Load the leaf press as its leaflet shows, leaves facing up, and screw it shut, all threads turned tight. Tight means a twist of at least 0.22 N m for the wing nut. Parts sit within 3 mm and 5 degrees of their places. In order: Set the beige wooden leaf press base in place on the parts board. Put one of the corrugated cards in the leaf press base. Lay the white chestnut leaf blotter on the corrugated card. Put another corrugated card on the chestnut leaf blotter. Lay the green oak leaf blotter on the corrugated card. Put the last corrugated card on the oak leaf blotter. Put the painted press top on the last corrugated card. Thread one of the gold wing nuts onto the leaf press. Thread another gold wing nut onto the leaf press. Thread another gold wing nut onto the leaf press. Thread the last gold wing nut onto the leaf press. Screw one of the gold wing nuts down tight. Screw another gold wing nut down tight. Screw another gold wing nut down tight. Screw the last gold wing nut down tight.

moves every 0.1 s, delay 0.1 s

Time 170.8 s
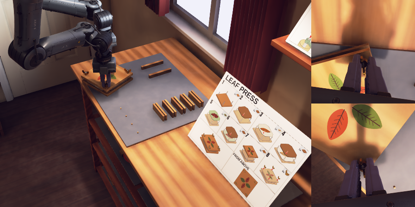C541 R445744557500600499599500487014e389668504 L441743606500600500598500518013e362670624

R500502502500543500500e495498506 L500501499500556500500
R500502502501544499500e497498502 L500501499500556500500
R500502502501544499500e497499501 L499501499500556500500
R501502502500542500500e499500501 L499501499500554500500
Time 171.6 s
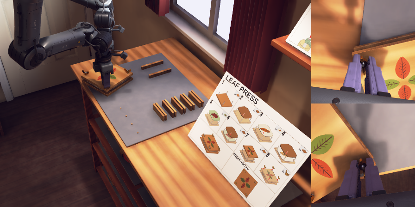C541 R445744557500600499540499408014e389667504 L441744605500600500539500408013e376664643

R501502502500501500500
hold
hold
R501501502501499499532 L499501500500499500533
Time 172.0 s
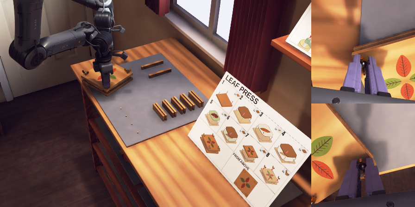C541 R445744557499600499538499407014e389668505 L441744605500600500537500407013e376663644

hold
hold
R501501501501500500500 L499501500
hold
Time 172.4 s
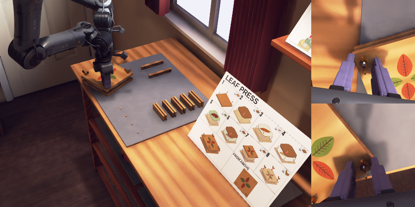C541 R445744558500600500538500408037e389667505 L441744605500600500537500407039e376663644

R500500500
R500500501500498500500 L501500500500498500500
R500500500500488500500 L501500500500488500500
R501500500500476500500e511504482 L500500500500476500500
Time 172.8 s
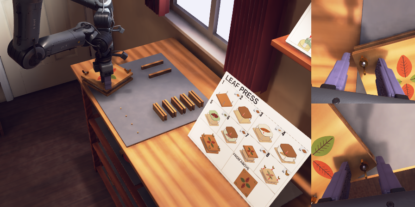C541 R445744558499600500541500409046e388667505 L441744606500600500541500409046e376663643

R501499500500462500500 L500500499500462500500
R500499499500451500500 L501499499500451500500e481511474
R500500499501446500500 L500500499500446500500
R499500500501445500500 L499501499500445500500
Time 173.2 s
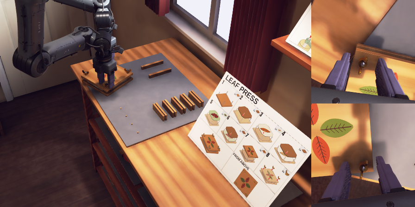C541 R445744558500600499587500450046e395669495 L441744605500600500587500450046e370667636

R499500501501445500500 L500500501500445500500
R501500500500446500500 L500500501500446500500
R500500500500446501500 L500500500501446500500
R500499500501446501500 L500500500501446500500
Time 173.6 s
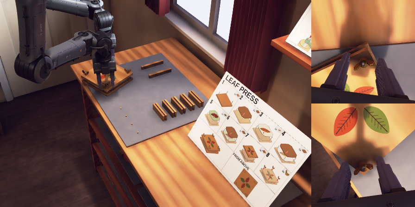C541 R445744558500600499591500542046e400669485 L441744605500600500591500541046e360670621

R500500500501446501500 L501499500500446499500
R500500500500446500500 L500500499500446499500
R501500501500446500500 L500500501501446500500
R500500500501446500500 L500500501500446500500
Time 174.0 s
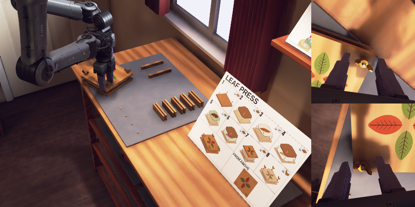C541 R445744558500600499540501592046e402669482 L441744605500600500540500592046e355671617

R500500500501446501500 L501500500500445499500
R499500499500446501500 L500500499500445500500
R500500500500446500500 L501500500500446500500
R501500500500446500500 L500500500500446500500
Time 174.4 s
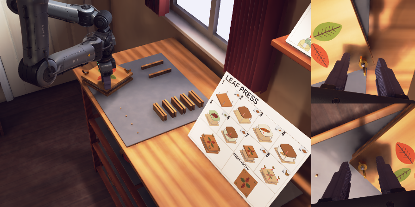C541 R445744558500600500459500591046e404668480 L441744605500600500458500591046e353670612

R500500501500446500500e515502502 L500500500500446500500
R500500501500446501500 L500500500501446500500
R501500500500445501500 L500500500501446500500
R499501500500445501500 L500500500500446500500
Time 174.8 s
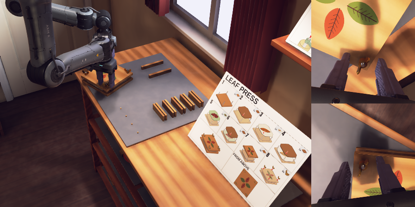C541 R445744558500600500405500530046e411669479 L441744605500600500405500530046e353671609

R500501500500446500500 L500500500500446500500
R501500500500446500500 L501500500500446500500
R500500500500446501500 L501500501500446500500
R500500500500446501500e535496503 L500500500500445500500
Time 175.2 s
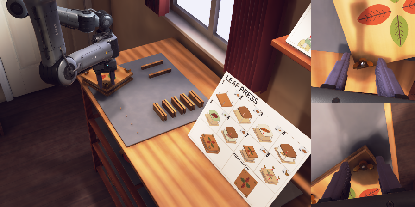C541 R445744558500600500414500449046e420669480 L441744605501600500414500450046e356671603

R500500500500446500500 L500500500501445500500e511498484
R501500500500446500500 L500500500500446500500
R499500500500446501500 L499500501500446500500e513497481
R500500500500448501500 L499500499500448501500e508499491
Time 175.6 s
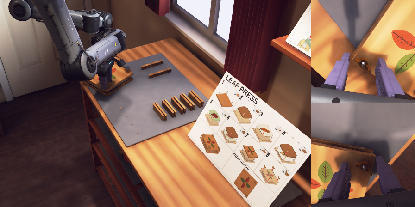C541 R445744558500600500490500400046e441665482 L441744605501600500491500400046e362669592

R500500500500457500500 L500501500500458501500e504500499
R500500500500469500460 L500501501500470500460e501500500
R500500500500484501460 L500500500500484500460
R500500500500496501460 L500499500500495500460
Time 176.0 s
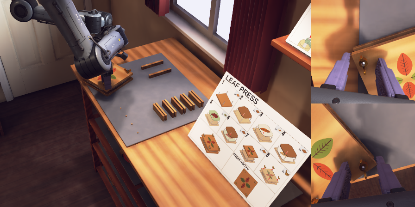C541 R445744558500600500537500407046e448662482 L441744605500600500536500407046e363669592

R500500500500500500500
R499500500500500500467 L500500500500500500461
hold
hold
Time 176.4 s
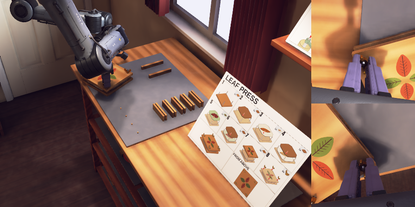C541 R445744557500600500538500408014e449662483 L441744605500600500538500408013e363669592

hold
R500500501500502500500 L500500500500502500500
R500500501500512500500 L500501500500512500500
R500501501500524500500 L500501500500524500500
R500501501500539500500 L501501500501539500500
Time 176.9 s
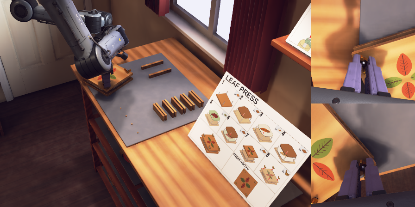C541 R445744557500600500531500405014e448662483 L441744605500600500531500405013e362669593

R500501501500550500500e468511497 L501501500501550500500e486503523
R500501501500555500500 L500502500500555500500
R499501502500556500500 L500502500500556500500
R500501502500556500500 L500502499500555500500
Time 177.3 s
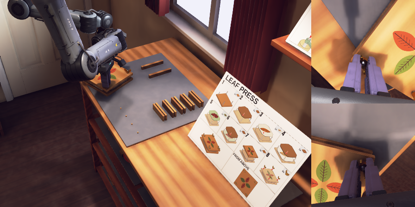C541 R445744557500600500455500411014e432667481 L441744606500600500454500411013e356671603

R500501502500556500500 L500502499500555500500
R500501502501556500500 L500502499500556500500
R500501502501556500500 L500502499500556500500
R500501502501556500500 L500502499500556500500
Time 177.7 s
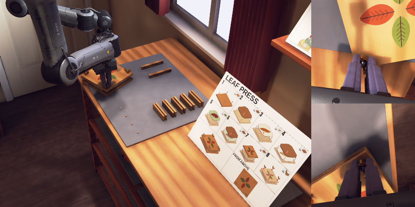C541 R445744557500600499407500464014e420669481 L441744606500600500407500464013e354671607

R500501502501555500500 L500502499500556500500
R500501502501555500500 L499502499500556500500
R500501502501556500500 L499502499500555500500
R500501502501556500500 L499502499501555500500
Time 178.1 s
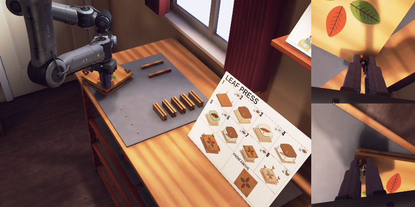C541 R445744557500600499416500554014e409669479 L441744606500600500416500555013e353671611

R500501501500556500500 L499502499501556500500
R499501500500556500500 L499502499500556500500e507500513
R499501501501556500500 L499502499500556500500
R499501501501556500500 L499502499500556500500
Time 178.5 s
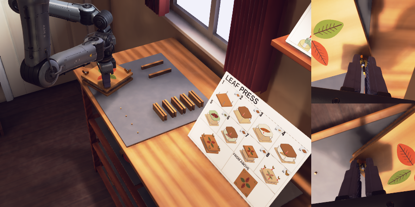C541 R445744557500600499474501597013e405669479 L441744606501600500474500597013e354671615

R499501501501556500500 L499502500501556500500
R499502501501556500500 L499502500501556500500
R499502501501555500500 L499502500501555500500
R499502502500555500500 L499502500501556500500
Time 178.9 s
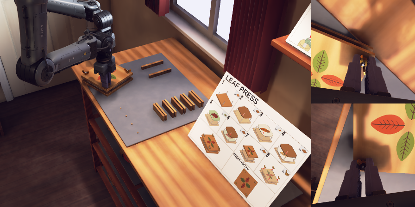C541 R445744557500600499555500584013e401669482 L441744605501600500555500584013e359670621

R499502502500556500500 L499502500501556500500
R500502502501556500500 L499502500501556500500
R500502502501556500500e489500516 L499502500501556500500
R500502502501556499500 L499502500501555500500
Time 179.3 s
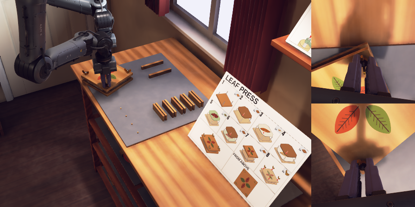C541 R445744557500600499599501516013e398669487 L441744605501600500599499515013e367668632

R500502502500556499500 L499502500500555500500
R500502502500556500500 L499502500500556500500
R501502502501554500500 L500502500500554500500
R501502502501544499500 L500502500501544500500
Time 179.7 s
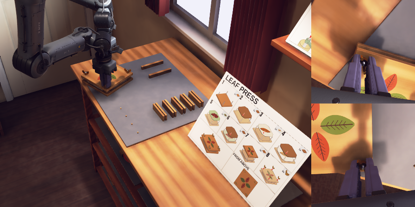C541 R445744557499600499578500437013e394669496 L441744605501600500578499437013e376663644

R501502502500531499500e485495522 L500502500501532500500
R501501502500517500500 L500502500500517500500
L500502500500506500500
hold
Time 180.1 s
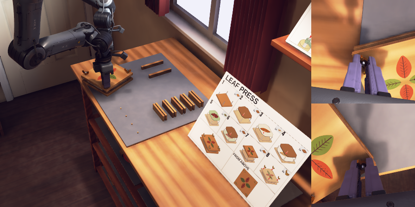C541 R445744557499600499539500408013e389667505 L441744605501600500538500408013e382659650

R501501501501501499500
hold
hold
R501501501500500500533 L500502500500500500533
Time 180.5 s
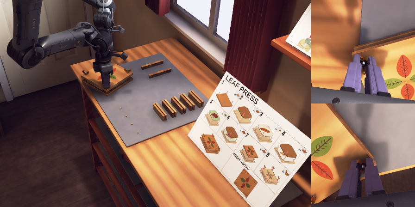C541 R445744557500600500538500407013e388667505 L441744605501600500538500407013e382659650

hold
hold
hold
hold
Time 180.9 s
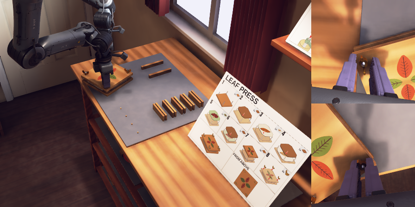C541 R445744557499600500538500407019e388667505 L441744605500600501538500407033e382659650

hold
hold
hold
R500500500500498500500 L500500500500498500500
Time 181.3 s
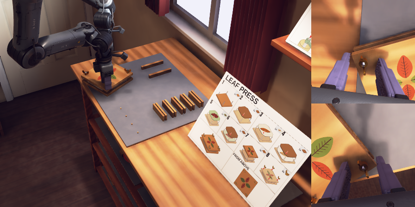C541 R445744558500600500538500407046e388667506 L441744605501600500538500407046e382659650

R500500500500488500500 L500500500500488500500
R500500500500476500500 L500500500499476500500e490508490
R500500500500462500500 L500500499499462500500
R500499500500451500500 L499500500500451500500
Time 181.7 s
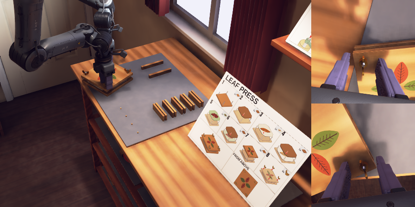C541 R445744558500600500561500420046e390668502 L441744605500600500561499420046e379661648

R501499500501446500500e514502471 L500500500500446500500
R501500500501445500500 L500500500500445500500
R499500499500445501500 L500500500500445500500
R499500500500446501500 L500500500500446500500e478510470
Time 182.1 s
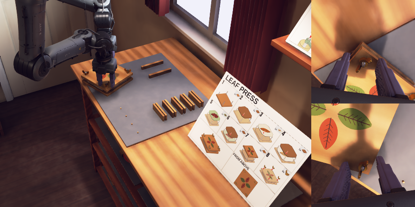C541 R445744558500600499600500501046e399669488 L441744605501600500600499501046e370667635

R500500501501446500500 L500500500500446500500
R499500500501446500500 L499501500500446500500
R500500500501446501500 L500500500501446500500
R501500500501446501500 L501500500501445500500
